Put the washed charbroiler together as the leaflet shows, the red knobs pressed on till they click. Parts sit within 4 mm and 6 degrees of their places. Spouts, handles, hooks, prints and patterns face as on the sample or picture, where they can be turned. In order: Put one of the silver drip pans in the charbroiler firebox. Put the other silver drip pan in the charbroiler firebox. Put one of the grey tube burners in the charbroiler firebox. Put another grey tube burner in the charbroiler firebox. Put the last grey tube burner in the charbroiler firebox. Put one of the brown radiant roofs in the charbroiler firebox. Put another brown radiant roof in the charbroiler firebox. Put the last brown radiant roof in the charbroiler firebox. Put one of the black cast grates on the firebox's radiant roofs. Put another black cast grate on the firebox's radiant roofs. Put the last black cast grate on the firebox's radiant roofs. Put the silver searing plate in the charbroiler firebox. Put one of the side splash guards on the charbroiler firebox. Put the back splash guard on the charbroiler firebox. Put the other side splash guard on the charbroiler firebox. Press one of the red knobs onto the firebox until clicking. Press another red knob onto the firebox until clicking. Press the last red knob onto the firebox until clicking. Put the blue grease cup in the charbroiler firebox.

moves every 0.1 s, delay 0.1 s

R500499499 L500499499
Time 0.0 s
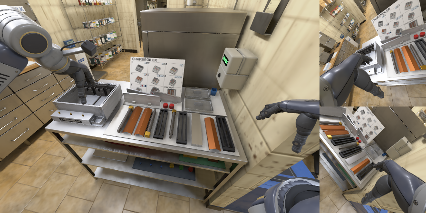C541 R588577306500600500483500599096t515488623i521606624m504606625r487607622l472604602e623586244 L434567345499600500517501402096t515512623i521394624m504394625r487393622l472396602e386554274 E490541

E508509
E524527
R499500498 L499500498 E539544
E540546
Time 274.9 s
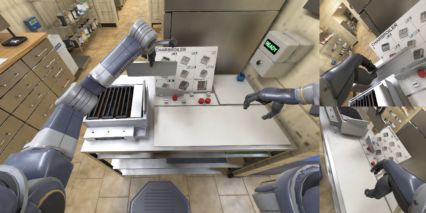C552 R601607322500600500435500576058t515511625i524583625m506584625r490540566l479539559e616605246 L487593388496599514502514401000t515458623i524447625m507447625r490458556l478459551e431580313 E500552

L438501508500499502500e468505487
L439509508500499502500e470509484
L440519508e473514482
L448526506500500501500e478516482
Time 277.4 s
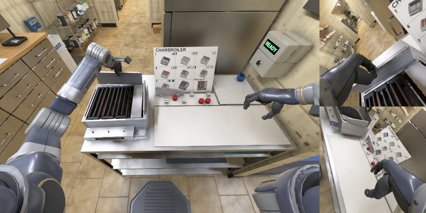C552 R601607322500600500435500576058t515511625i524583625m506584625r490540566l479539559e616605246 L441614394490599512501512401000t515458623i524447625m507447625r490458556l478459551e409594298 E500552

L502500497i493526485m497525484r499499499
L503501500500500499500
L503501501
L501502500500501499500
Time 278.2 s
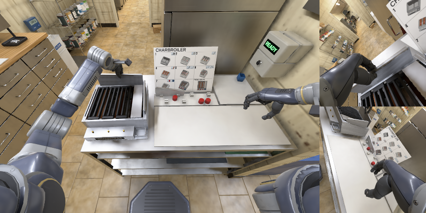C552 R601607322500600500435500576058t515511625i524583625m506584625r490540566l479539559e616605246 L442617394493599512501512401000t516459623i524447625m506448625r489457556l478459551e409596297 E500552

L497503498501500498500
L498503498500500498500
L498503499500499498500
L497502499500500498500
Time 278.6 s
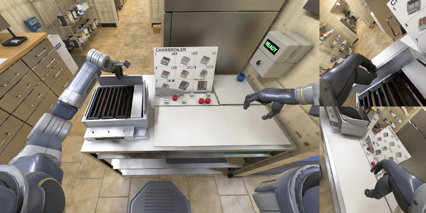C552 R601607322500600500435500576058t515511625i524583625m506584625r490540566l479539559e616605246 L442619394496599512501512401000t516459623i524447625m506448625r489457556l478459551e409598296 E500552

L497502498500500498500
hold
hold
hold
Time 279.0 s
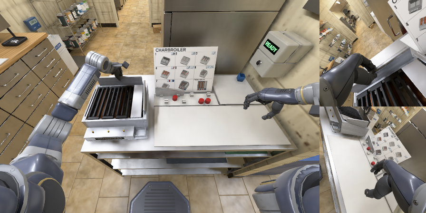C552 R601607322500600500435500576058t515511625i524583625m506584625r490540566l479539559e616605246 L441621394498599512502512401000t516459623i524447625m506448625r489457556l478459551e409599295 E500552

hold
hold
L500498498
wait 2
L500500499t505465480i495519491m498518490
Lt501489496i499506498m499506497
Lt500501500i500499500m500499500
Lt500502500i500498500m500498500
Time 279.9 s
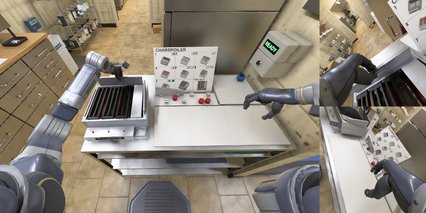C552 R601607322500600500435500576058t515511625i524583625m506584625r490540566l479539559e616605246 L441621394498599512502512401000t516460624i524447625m506447626r489457556l478459551e409599295 E500552

Lt500502500i500497500m500497500
Lt500503500i500496500m500495500r500500501
Lt500512500i500489500m500488500r500501502l500501504
Lt500510500r500502506l500501503
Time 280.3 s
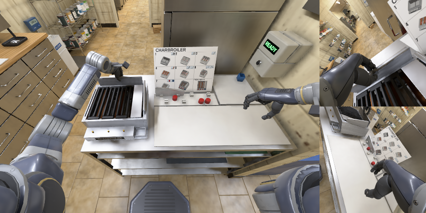C552 R601607322500600500435500576058t515511625i524583625m506584625r490540566l479539559e615605246 L441621394498599512502512401007t515464624i524442625m506442626r490457556l478459552e409599295 E500552

Lr500501504l501503504
Lr501503504l501502503
Lr501502503l501501503
Lr500501503
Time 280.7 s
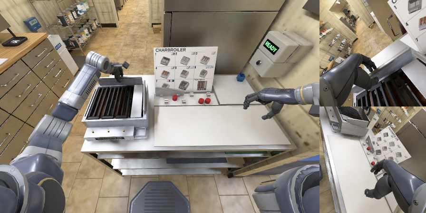C552 R601607322500600500435500576058t515511625i524583625m506584625r490540566l479539559e615605246 L441621394498599512502512401024t515472624i524434625m506433626r490460562l479462557e409599295 E500552

Ll501500502
hold
Lr500499501l500500501
Lr500499501
Lr500499501
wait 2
L500494498t500502500i500498500m500498499
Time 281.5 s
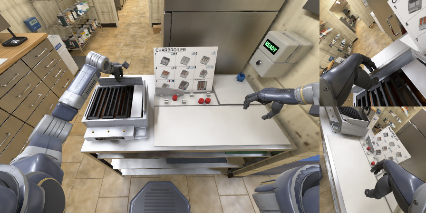C552 R601607322500600500435500576058t515511625i524583625m506584625r490540566l479539559e615605246 L441621394498599512502512401025t515473624i524434625m506433626r490460566l479461559e409599295 E500552

L500488498e497493503
L502476499m500499500e498487507
L506467499e500482511
L519469499501500501500
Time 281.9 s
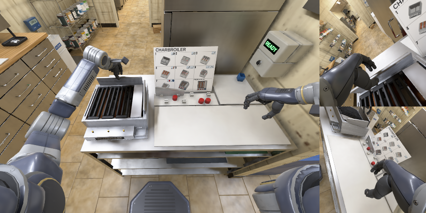C552 R601607322500600500435500576058t515511625i524583625m506584625r490540566l479539559e616604246 L442614394498599512502512401028t515475624i524432625m506431625r490460566l479461559e408596296 E500552

L533478500501500502500
L548488501500500503500
L558496501500500504500
L562503500500500505500e537489521
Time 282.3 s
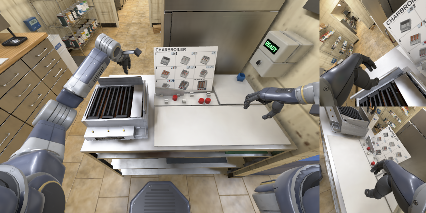C552 R601606322500600500435500576058t515511625i524583625m506584625r490540566l479539559e616604246 L459606395495599513501513401028t515475624i524432625m506432625r490460566l479461559e414589304 E500552

L563509500500500505500e540489518
L563520500501500504500e545496515
L563532500501500504500e549502510
L562543500501500504500e553505505
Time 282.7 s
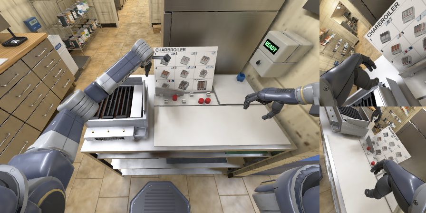C552 R601607322500600500435500576058t515511625i524583625m506584625r490540566l479539559e615604246 L486613395488598513500513401028t515475624i524432625m506432625r490460566l479461559e432586312 E500552

L560548500501500504500e557505501
L552545500501500503500e555503497
L541535500501500502500
L525522499501500501500
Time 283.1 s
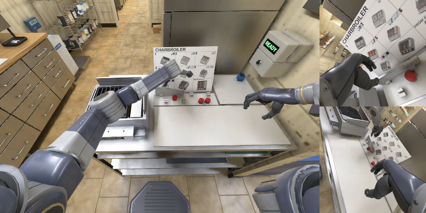C552 R601607322500600500435500576058t515511625i524583625m506584625r490540566l479539559e615605246 L511632396482597513500514401028t515475624i524432625m506432625r490460566l479461559e456588312 E500552

L511511499
L502503499
hold
L498499499500500500500
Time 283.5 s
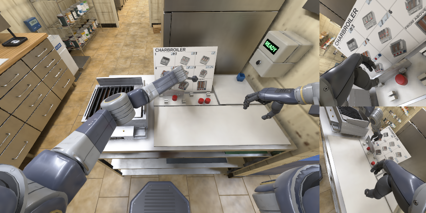C552 R601607322500600500435500576058t515511625i524583625m506584625r490540566l479539559e615605246 L517637396482597514500514401028t515475624i524432625m506432625r490460566l479461559e465588311 E500552

hold
hold
L499499498
hold
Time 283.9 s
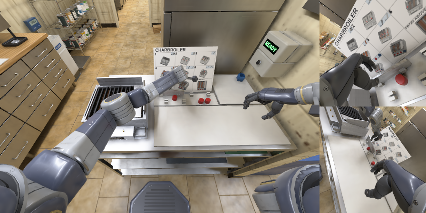C552 R601607322500600500435500576058t515511625i524583625m506584625r490540566l479539559e615605246 L517637396481597514500514401028t515475624i524432625m506432625r490460566l479461559e465588311 E500552

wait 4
L498499499
hold
hold
hold
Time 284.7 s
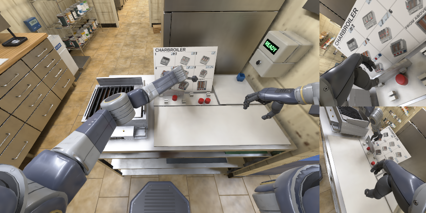C552 R601607322500600500435500576058t515511625i524583625m506584625r490540566l479539559e615605246 L516637396481597514500514401028t515475624i524432625m506432625r490460566l479461559e465588311 E500552

L499503499
L500506499
L500510499
L500513499500500500500
L499516499
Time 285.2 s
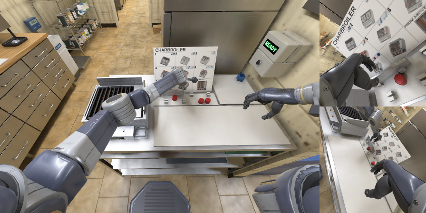C552 R601607322500600500435500576058t515511625i524583625m506584625r490540566l479539559e615605246 L517640396481597514500514401028t515475624i524432625m506432625r490460566l479461559e466588310 E500552

L499517499
L498514499
L499510498
L499505498
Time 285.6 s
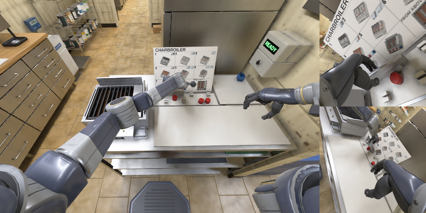C552 R601607322500600500435500576058t515511625i524583625m506584625r490540566l479539559e615605246 L517647397481597514500514401028t515475624i524432625m506432625r490460566l479461559e469590309 E500552

hold
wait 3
Lt500496501i500506500m500505500
hold
Lt500495500i499506500m500506500
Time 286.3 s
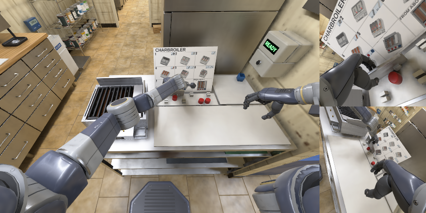C552 R601607322500600500435500576058t515511625i524583625m506584625r490540566l479539559e615605246 L517649397481597514500514401026t515474624i524433626m506433626r490460566l479461559e469591308 E500552

Lt500494500i499506500m500506500
Lt500494500i500506500m500506500
Lt500495500i500506500m500506500
Lt499494500i500506500m500506500
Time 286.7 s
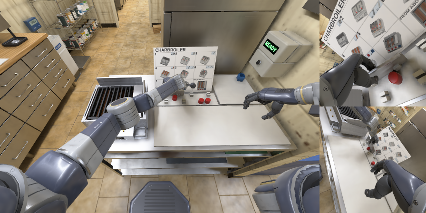C552 R601607322500600500435500576058t515511625i524583625m506584625r490540566l479539559e615605246 L517648397481597514500514401011t516467625i524441626m506441626r490460566l479461559e469591308 E500552

Lt499494500i500506500m500506500
Lt500494499i500505499m500505499
Lt501490497i499506498m500505498
Lt504470486i496515493m499513492r500500498l500499498
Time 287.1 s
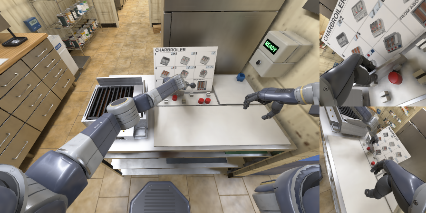C552 R601607322500600500435500576058t515511625i524583625m506584625r490540566l479539559e615605246 L517648397481597514500514401000t515463625i524447626m506447626r490460566l479461559e469591308 E500552

Lt507455471i493523487m497521485r500500497l501500497
Lt508451465i492526485m496523483r500500497l501499497
Lt508451465i492526485m495524484r500500497l501499497
Lr500500497
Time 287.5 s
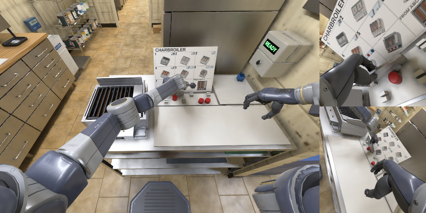C552 R601607322500600500435500576058t515511625i524583625m506584625r490540566l479539559e615605246 L517649397481597514500514401000t515460624i524449625m507448625r490460563l479461556e469591308 E500552

Lm497525483r500500497l500500498
Li492527485r500500497l500500498
hold
Lr500499498l500499498
L498497498
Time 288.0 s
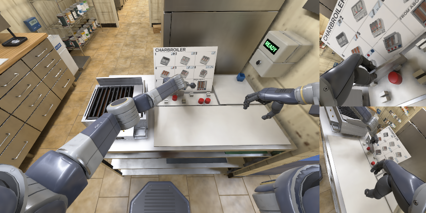C552 R601607322500600500435500576058t515511625i524583625m506584625r490540566l479539559e615605246 L517649397481597514500514401000t515460624i524448626m506448625r490460559l479460553e469591308 E500552

hold
Lr499499499l500499499
hold
hold
L500495498r500499499
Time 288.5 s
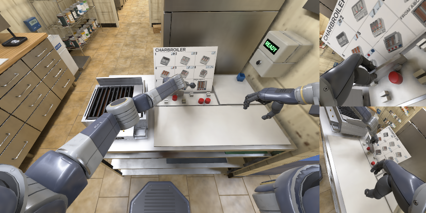C552 R601607322500600500435500576058t515511625i524583625m506584625r490540566l479539559e615605246 L517649396481597514500514401000t515460624i524449626m506448625r490458557l478458551e469591308 E500552

L500490498
L499478498
L498465498
L499451498
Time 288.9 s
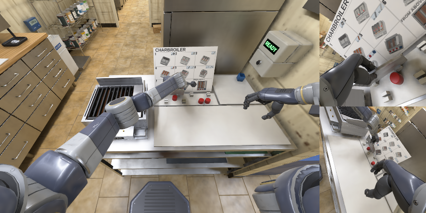C552 R601607322500600500435500576058t515511625i524583625m506584625r490540566l479539559e615605246 L517644396481597514500514401000t515460624i524449626m506448625r490458556l478458551e468590309 E500552

L498442498500501500500e493477510
L491438496500503501500e484477511
L482438493499507501500e474482510
L468442489499512500500e456489508
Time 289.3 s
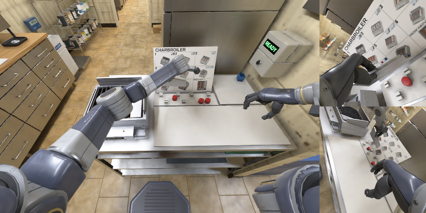C552 R601607322500600500435500576058t515511625i524583625m506584625r490540566l479539559e615605246 L515621396481597515498514401000t514460624i524449626m507448625r490458556l478458551e462582313 E500552

L455448485500517501500e442496503
L445461482500521501500e435504496
L442474481500523501500e435509488
L440487480500523501500e438515480
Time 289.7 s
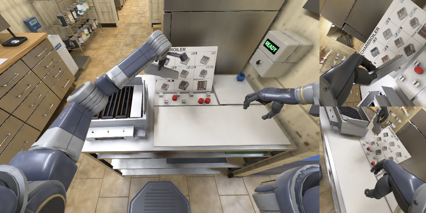C552 R601607322500600500435500576058t515511625i524583625m506584625r490540566l479539559e615604246 L498599390483597519474514404000t514460624i524449626m507448625r490458556l478458551e438580314 E500552

L441494480500523501500e443517474
L441498480500524501500e449517470
L441499480501524501500e456516468
L440498480501523501500e463514468
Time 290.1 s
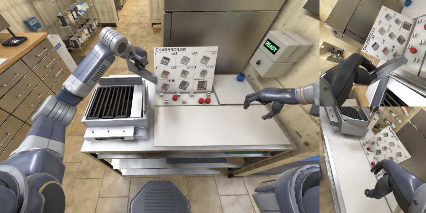C552 R601607322500600500435500576058t515511625i524583625m506584625r490540566l479539559e616604246 L473596382488596524442513419000t514460624i524449626m507448625r490458556l478458551e413587303 E500552

L440498481501523500500e470510470
L440498481501523500500t510452465i492527484e475507473
L440499481501523500500e480504477
L440500481501524500500e483498482
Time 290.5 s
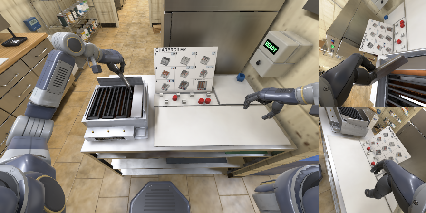C552 R601607322500600500435500576058t515511625i524583625m506584625r490540566l479539559e616605246 L448596375495596529418513444000t514460624i524449626m507448625r490458556l478458551e399592290 E500552

L441503481501524500500e486495486
L441511481502523500500e489495489
L444520481502522500500e492496492
L452527484501518500500e495496495
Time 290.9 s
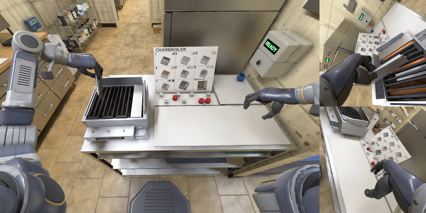C552 R601607322500600500435500576058t515511625i524583625m506584625r490540566l479539559e616604246 L422599367505595531404513477000t515460624i524449626m507448625r490458556l478458551e392591283 E500552

L462528487501514500500e497497498
L477520491500509500500e499497501
L489511495500505500500e500497502
L497503498500502501500
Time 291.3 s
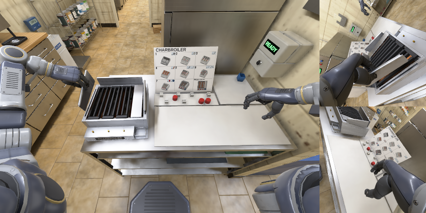C552 R601607322500600500435500576058t515511625i524583625m506584625r490540566l479539559e616605246 L406610361513594531401514499000t515460624i524449626m507448625r490458556l478458551e391591281 E500552

hold
hold
hold
hold
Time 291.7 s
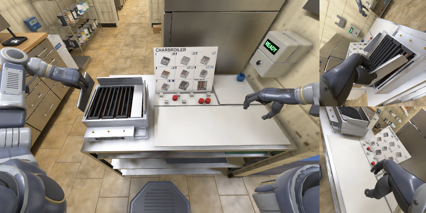C552 R601607322500600500435500576058t515511625i524583625m506584625r490540566l479539559e616605246 L405611361512595530401513500000t515460624i524449626m507448625r490458556l478458551e390591281 E500552

hold
hold
L502499499
hold
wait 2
